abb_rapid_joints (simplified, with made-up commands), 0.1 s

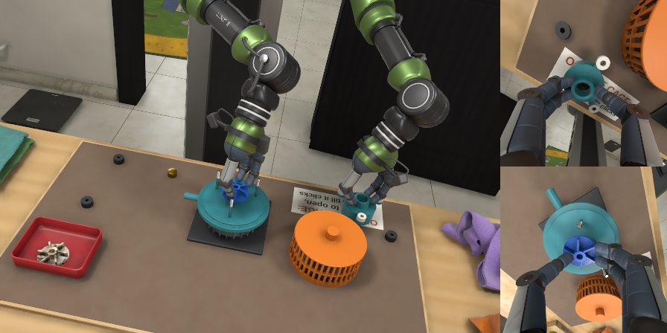R joints -33 10 70 -41 -70 -98, 487 -32 113, 1 -1 -100, -79 62 -2, 30, tips 0 -24 145, 12 24 146, -12 24 147. L joints 10 7 67 38 -75 85, 477 235 72, -1 5 -100, 26 -96 -5, 26, tips 0 22 145, 12 -21 146, -12 -21 146. Torso joints 823. Base. Camera 1149 -153 740, -74 16 -65, 10 99 12
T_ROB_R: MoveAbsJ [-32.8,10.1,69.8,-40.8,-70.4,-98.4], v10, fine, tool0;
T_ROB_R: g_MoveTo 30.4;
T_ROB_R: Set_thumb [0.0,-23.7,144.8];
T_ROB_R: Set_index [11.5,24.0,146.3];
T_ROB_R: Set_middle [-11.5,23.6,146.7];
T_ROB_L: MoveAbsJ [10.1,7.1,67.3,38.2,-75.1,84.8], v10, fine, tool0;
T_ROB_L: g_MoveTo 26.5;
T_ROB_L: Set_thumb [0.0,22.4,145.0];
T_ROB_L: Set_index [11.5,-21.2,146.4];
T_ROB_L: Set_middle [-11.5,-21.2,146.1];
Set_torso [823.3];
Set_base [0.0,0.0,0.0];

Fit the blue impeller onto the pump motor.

T_ROB_R: MoveAbsJ [-32.9,10.8,66.6,-41.5,-68.4,-96.5], v150, fine, tool0;
T_ROB_R: g_MoveTo 15.8;
T_ROB_R: Set_thumb [0.0,-18.0,143.2];
T_ROB_R: Set_index [11.5,19.8,144.8];
T_ROB_R: Set_middle [-11.5,18.0,145.5];
T_ROB_L: MoveAbsJ [10.1,7.0,67.3,38.2,-75.2,84.8], v10, fine, tool0;
T_ROB_L: g_MoveTo 11.3;
T_ROB_L: Set_thumb [0.0,14.3,142.4];
T_ROB_L: Set_index [11.5,-13.6,144.3];
T_ROB_L: Set_middle [-11.5,-14.9,144.1];
Set_base [-0.1,0.1,0.0];
